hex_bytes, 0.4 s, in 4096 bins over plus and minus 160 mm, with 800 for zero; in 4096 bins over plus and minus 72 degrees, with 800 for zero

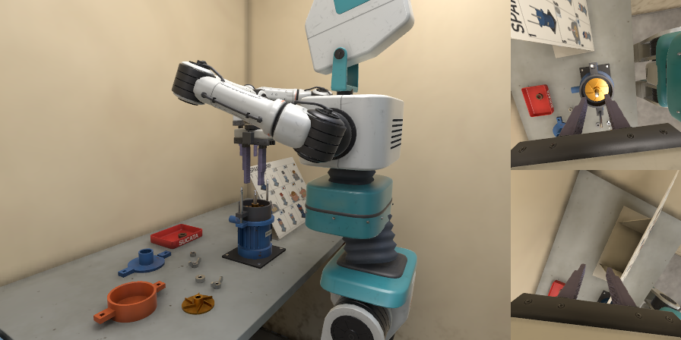R -29 153 1401, 0 100 0, 96 0 -28, 50. L -3 202 1038, 0 100 0, 84 0 -54, 42. Base. Camera 457, 0 16 99, 100 -1 0

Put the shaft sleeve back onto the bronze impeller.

8008008008008008009B65FD57082B800800800B10800800800
